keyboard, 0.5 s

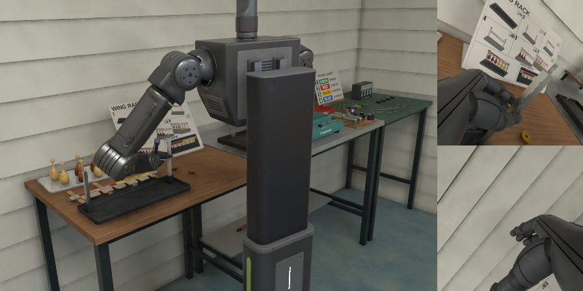R -60 186 1720, -97 -6 -22, -22 1 98, 81, tips 13 -10 103, 18 89 104, 3 90 105, -11 90 102, -24 88 86. L -205 557 1536, 71 28 65, 69 -8 -72, 7, tips 13 -34 105, 18 -53 107, 2 -52 106, -8 -34 55, -18 -33 50. Base. Camera 1534, -1 32 95, 100 2 0

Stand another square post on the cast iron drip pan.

L> a1 f3 s11 i7 x7
